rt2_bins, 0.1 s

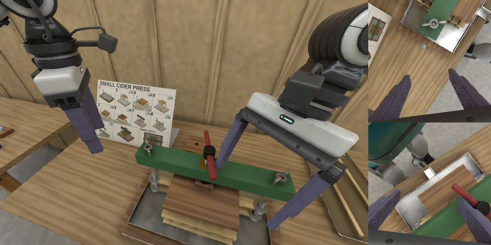R 304 -114 1026, -17 30 -94, 86 51 1, 120. L 419 209 1054, -1 -1 -100, -93 -37 1, 78. Base. Head 0 38. Camera 156 -1 1297, 79 0 -61, 0 -100 0

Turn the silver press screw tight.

0 136 142 128 128 128 130 17 128 128 128 128 128 128 99 128 128 128 128 128
